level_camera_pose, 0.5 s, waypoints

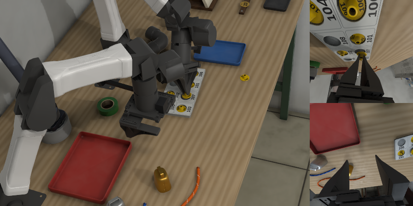R -169 976 895, -4 100 3, 38 -1 92, 75. L -34 1053 1079, -14 84 -52, 86 -16 -49, 10. Camera 1083, -8 71 70, 99 12 0
R458744474496600503538499592075 L492763520486584448586484451010

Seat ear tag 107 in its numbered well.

L491765521483585450586487451000
